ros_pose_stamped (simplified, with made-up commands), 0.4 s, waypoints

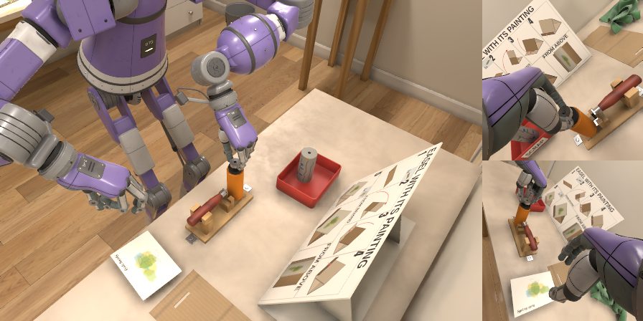R 439 -370 222, 0 0 -100, 72 70 0, 51, tips 15 14 124, 24 80 125, 7 80 125, -10 40 66. L 473 -87 148, 0 1 -100, -99 10 0, 10, tips 16 -29 124, 15 -63 126, 7 -45 63, -11 -43 56. Base. Camera 887 -520 803, -46 50 -74, 72 69 2
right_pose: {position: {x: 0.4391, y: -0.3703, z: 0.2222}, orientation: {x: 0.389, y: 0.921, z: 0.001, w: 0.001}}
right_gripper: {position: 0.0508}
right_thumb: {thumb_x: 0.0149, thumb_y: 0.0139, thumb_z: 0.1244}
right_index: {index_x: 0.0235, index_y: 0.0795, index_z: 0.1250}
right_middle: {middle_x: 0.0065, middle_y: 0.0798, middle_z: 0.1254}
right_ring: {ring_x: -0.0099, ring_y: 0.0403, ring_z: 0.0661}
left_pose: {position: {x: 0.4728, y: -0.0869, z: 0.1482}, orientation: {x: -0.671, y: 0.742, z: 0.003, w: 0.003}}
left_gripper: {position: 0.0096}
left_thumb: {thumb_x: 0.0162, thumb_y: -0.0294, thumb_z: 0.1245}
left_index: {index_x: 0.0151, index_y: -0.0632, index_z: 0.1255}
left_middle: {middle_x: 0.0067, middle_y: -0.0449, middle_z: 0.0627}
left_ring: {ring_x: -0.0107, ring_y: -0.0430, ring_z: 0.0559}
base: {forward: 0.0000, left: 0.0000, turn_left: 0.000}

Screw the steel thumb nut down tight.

right_pose: {position: {x: 0.4390, y: -0.3704, z: 0.2220}, orientation: {x: 0.389, y: 0.921, z: 0.001, w: 0.001}}
right_gripper: {position: 0.0503}
right_ring: {ring_x: -0.0099, ring_y: 0.0403, ring_z: 0.0654}
left_pose: {position: {x: 0.4726, y: -0.0864, z: 0.1481}, orientation: {x: -0.334, y: 0.943, z: 0.001, w: 0.000}}
left_gripper: {position: 0.0000}
left_thumb: {thumb_x: 0.0157, thumb_y: -0.0424, thumb_z: 0.1206}
left_index: {index_x: 0.0176, index_y: -0.0502, index_z: 0.1216}
left_middle: {middle_x: 0.0066, middle_y: -0.0451, middle_z: 0.0628}
left_ring: {ring_x: -0.0107, ring_y: -0.0431, ring_z: 0.0559}
